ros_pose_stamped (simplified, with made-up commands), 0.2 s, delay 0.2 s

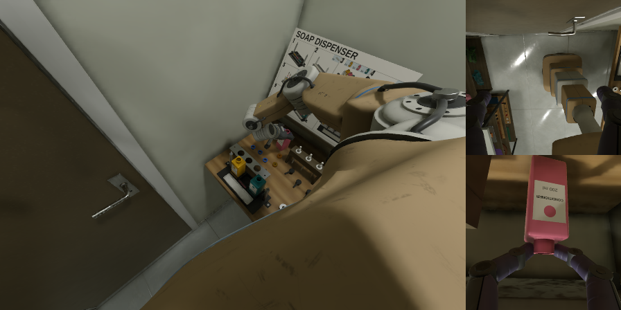R 331 -608 980, 1 -82 -58, 100 1 0, 19, tips 0 -17 145, 0 18 146. L 394 228 1414, 0 0 -100, 0 -100 0, 126, tips 0 75 146, 0 -74 147. Base. Head -40 55. Camera 71 -48 1585, 44 -37 -82, -64 -77 0
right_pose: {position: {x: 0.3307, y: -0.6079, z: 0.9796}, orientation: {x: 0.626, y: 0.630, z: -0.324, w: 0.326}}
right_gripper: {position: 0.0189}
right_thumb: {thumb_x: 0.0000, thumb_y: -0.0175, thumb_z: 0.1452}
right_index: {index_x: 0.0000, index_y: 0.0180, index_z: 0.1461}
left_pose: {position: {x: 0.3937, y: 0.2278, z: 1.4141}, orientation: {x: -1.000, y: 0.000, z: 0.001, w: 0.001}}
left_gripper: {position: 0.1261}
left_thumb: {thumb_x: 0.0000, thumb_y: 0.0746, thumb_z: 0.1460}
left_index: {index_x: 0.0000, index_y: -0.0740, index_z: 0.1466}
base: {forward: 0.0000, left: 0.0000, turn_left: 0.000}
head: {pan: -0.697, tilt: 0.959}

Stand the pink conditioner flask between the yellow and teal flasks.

right_pose: {position: {x: 0.3435, y: -0.5794, z: 0.9795}, orientation: {x: 0.622, y: 0.635, z: -0.321, w: 0.327}}
right_gripper: {position: 0.0040}
right_thumb: {thumb_x: 0.0000, thumb_y: 0.0024, thumb_z: 0.1359}
right_index: {index_x: 0.0000, index_y: -0.0122, index_z: 0.1305}
left_pose: {position: {x: 0.3937, y: 0.2277, z: 1.4140}, orientation: {x: -1.000, y: 0.000, z: 0.001, w: 0.000}}
base: {forward: 0.0001, left: 0.0000, turn_left: 0.000}
